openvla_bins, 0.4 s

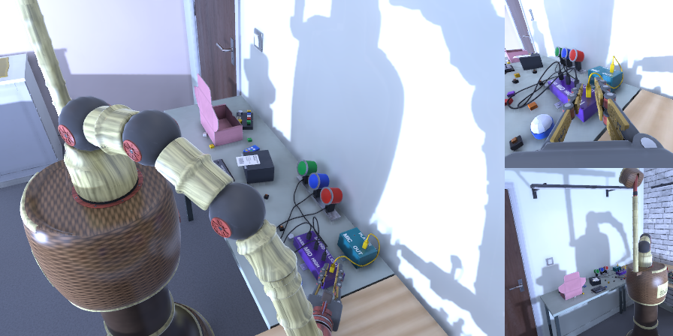R 233 305 1074, 34 -47 81, 94 21 -27, 26. Base. Camera 992, 1 -77 -63

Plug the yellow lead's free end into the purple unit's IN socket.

119 98 73 128 128 127 127 128 128 128
